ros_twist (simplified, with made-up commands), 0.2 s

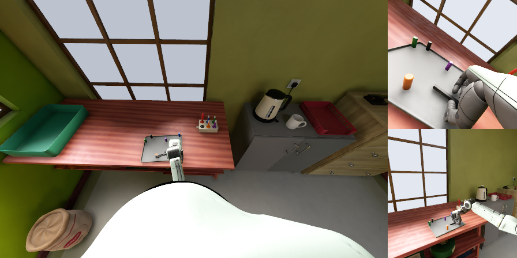R 579 -19 802, 5 6 -100, 97 -25 4, 10, tips 23 36 129, 23 78 131, 8 52 89, -13 48 80. Camera 102 -23 1650, 59 -19 -79, -30 -95 0

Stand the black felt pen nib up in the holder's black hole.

twist: {linear: {x: -0.001, y: 0.002, z: 0.005}, angular: {x: 0.04, y: -0.01, z: 0.07}}
gripper: {position: 0.010}
thumb: {thumb_x: 0.000, thumb_y: 0.000, thumb_z: 0.000}
index: {index_x: 0.000, index_y: 0.000, index_z: 0.000}
middle: {middle_x: 0.000, middle_y: 0.000, middle_z: 0.000}
ring: {ring_x: 0.000, ring_y: 0.000, ring_z: 0.000}
